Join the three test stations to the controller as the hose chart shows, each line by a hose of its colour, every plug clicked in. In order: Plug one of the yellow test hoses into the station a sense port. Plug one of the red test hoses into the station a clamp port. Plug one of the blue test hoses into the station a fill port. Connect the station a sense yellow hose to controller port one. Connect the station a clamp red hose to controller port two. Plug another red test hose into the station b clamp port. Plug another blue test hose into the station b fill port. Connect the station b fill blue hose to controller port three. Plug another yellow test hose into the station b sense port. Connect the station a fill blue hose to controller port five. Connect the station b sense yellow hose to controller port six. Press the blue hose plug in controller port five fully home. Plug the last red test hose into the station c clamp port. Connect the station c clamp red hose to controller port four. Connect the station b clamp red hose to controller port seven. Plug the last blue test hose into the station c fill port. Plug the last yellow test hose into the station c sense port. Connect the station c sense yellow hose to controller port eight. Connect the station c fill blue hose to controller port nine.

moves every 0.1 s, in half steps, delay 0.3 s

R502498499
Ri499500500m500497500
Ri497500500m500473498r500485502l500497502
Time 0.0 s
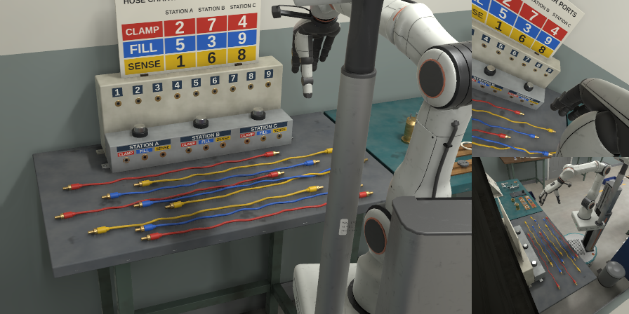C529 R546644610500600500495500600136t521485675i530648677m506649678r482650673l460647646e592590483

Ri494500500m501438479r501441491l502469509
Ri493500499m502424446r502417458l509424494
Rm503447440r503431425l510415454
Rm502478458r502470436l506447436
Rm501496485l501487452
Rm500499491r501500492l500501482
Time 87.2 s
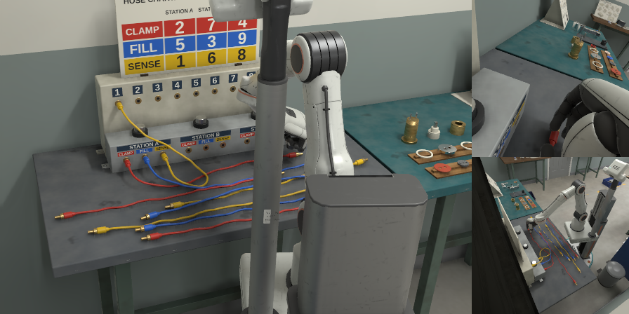C529 R543724666494596527597500523012t524543655i524591657m509562606r486557594l469555585e546609554

R500500494500538500500
R500500494498536501500
R500500494498536501500
R502498496500536500500i500499500
R502498496500536500500
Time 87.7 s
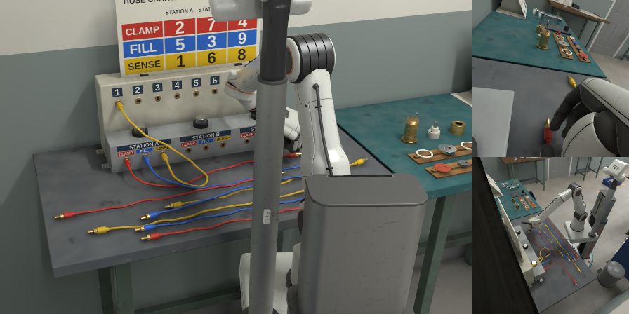C529 R543723665504596528599499489013t524543655i525591657m509562605r486557594l469555585e541613562

R502498496500536500500
R502498496500536500500
R502500496498536501500
R503500497500536503500
R503498497501536502500
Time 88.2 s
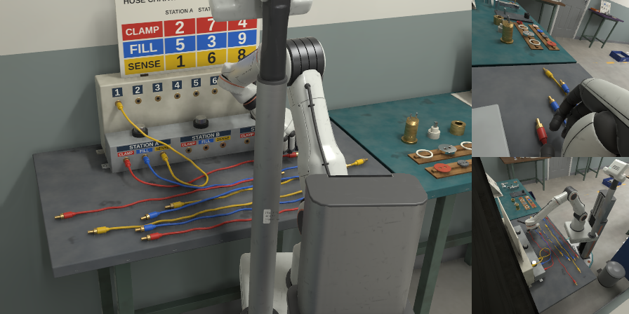C529 R543723664513596526590500456012t524543655i525591657m509562605r486557594l469555585e538618571

R502498496500536500500
R502498496500536500500t500499500
R505500496500536500500
R505498496498534501500
R503498497500528503500
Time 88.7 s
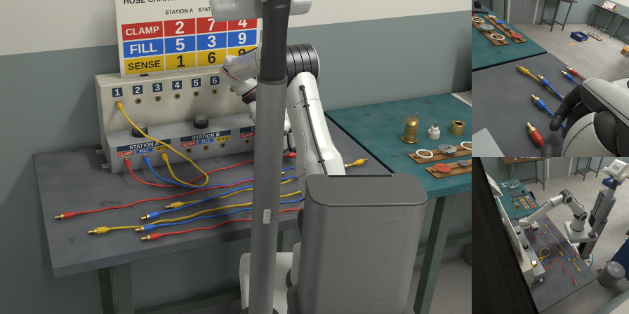C529 R544723663520596520570500428012t524543655i525591657m509562605r486557594l469555585e536625580

R503498497501520502500
hold
hold
R508506501500490500500t500501500
R515512502500480500500
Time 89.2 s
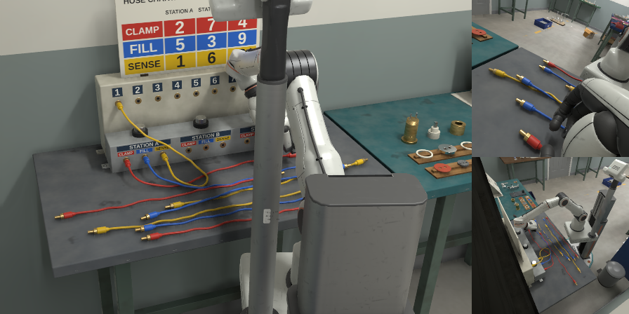C529 R544723662525596513546500411013t524542655i525591657m509562605r486557594l469555585e537631587

R518516503499474498500
R518516503499472498500
R513522502500482500500
R507522499500492500500t500502500i500497500
R504518499t500502499i500497499m500500499r500500499l501500499
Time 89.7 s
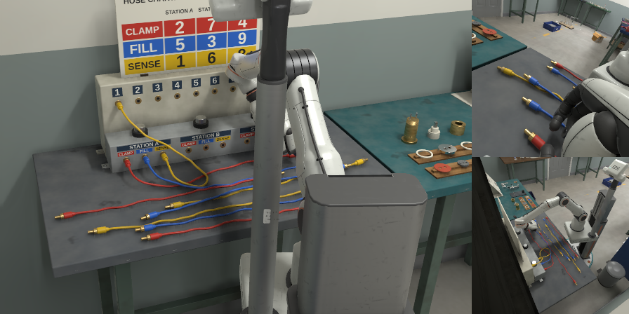C529 R547725663524596516556500417012t524543655i525591657m509562605r486557594l469555585e538629585

R502510496t501506497i501494497m500500496r500501496l501501497
R502504490t500504500i501495500m500500501r500501500l501500500
R505500482i500497501m500500502r500500501l500500501
R506498476
R506498476t500501499i500497498m500500499
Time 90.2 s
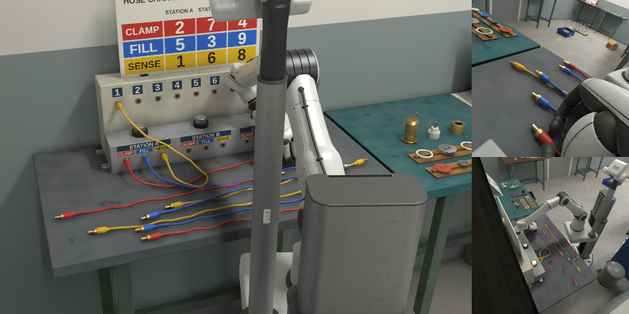C529 R548731663522596517563499423008t525545654i525588656m509562604r486557592l470556584e537629585

R506502479t501507497i502491496m500500496r500500496l500501497
R507506483t501510496i502489495m500500495l501501496
R505508490t500506498i501493498m500500495r500500496
R503510495t500502500i500498500m500500495r500500496l501501496
R500508497m500500496r500500496
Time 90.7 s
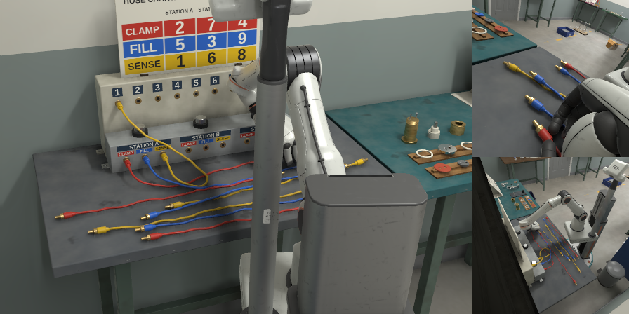C529 R549731658522596517563499423001t525549653i526582655m509561603r486557593l470556584e538626582

Rt500501500i500500501m500500496r500501496l500501497
Rt500505498i500496499m500501497r500501497l500501497
Rt501511495i502490496r500501498
Rt502516493i503486493m500501497r500501497l500501498
Rm500501497l500501498
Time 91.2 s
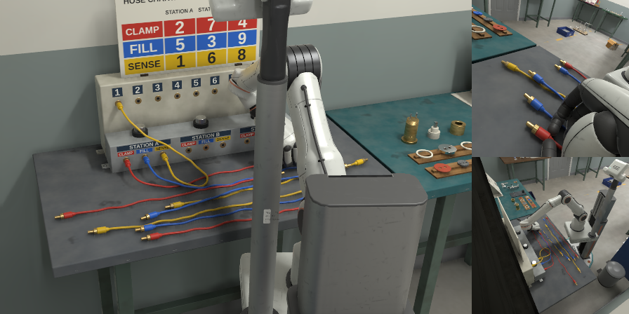C529 R550732657522596517563499423000t525550653i526580654m509562596r486557586l470557578e538625581

Ri502486493m500501497r499501497l500501498
Rt502517493m500501498r499502498l500500498
Ri501485493r499502498
hold
hold
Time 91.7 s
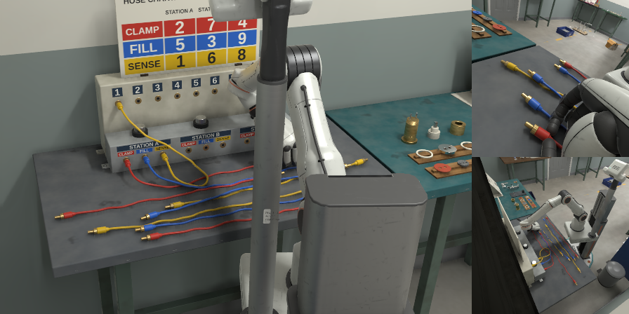C529 R549732657522596517563499422000t525551653i528579655m509563591r486559582l469559574e538626581

hold
R504502499
R504496499
R504482499t502518492i501484492m500500499r500501499
R500466497501500502500
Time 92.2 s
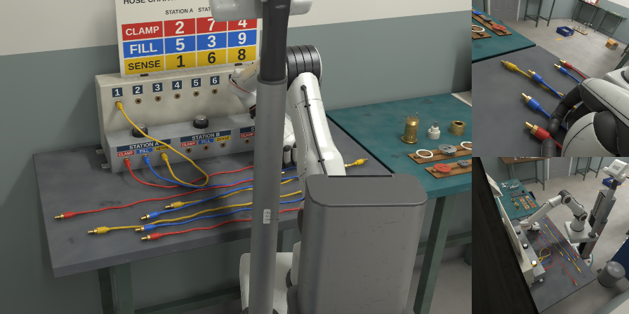C529 R549732657522596517563499422000t525551654i528579655m509564590r485560580l469559573e538625581

R484454490504494505500
R461450483507486505500t502519490i502483491
R435450474509478508500
R416456467509474511500
R410460464511472512500
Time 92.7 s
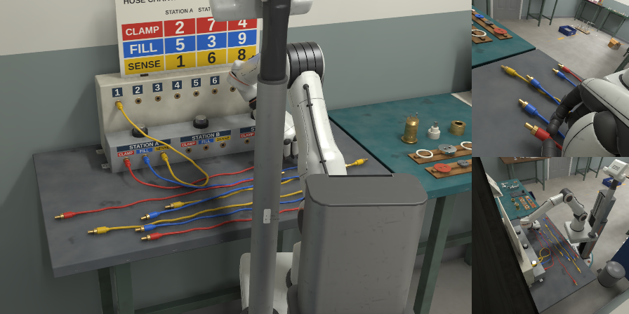C529 R547725656520596519565502424000t524552655i527578656m509564589r486561580l469559572e539623578

R410460464510470515500
R410460464509470516500
R409458466506470516500
R412460466506470516500
R410460467507470517500
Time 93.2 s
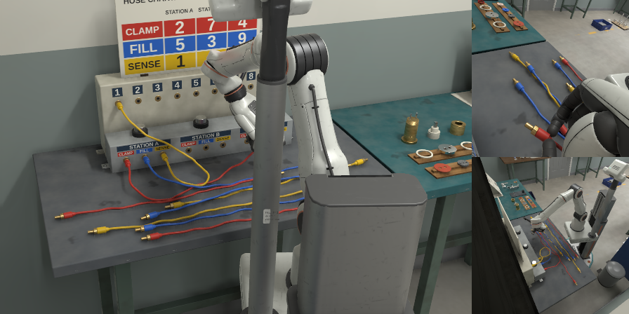C529 R523714649503595532582516445000t524552655i526578656m509564589r486561580l469559572e538613560

R412462466506470519500
R414462469503470519500
R413460470503470519500
R410460470503468519500
R413460470502468520500
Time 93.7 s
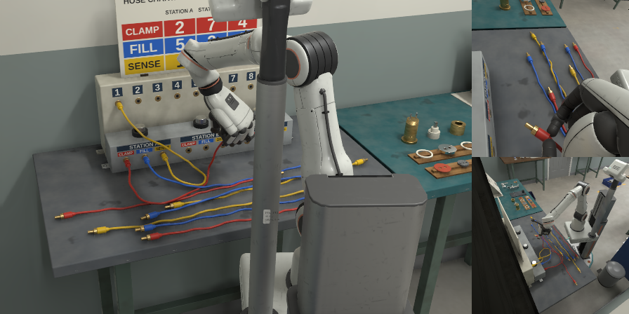C529 R497703640480591536590531470000t524552655i526578656m509564589r486561580l469559572e540607546

R413460473502468520500
R412462479500470518500
R413468491499470520500
R415478518499468520500
R416486544499468520500
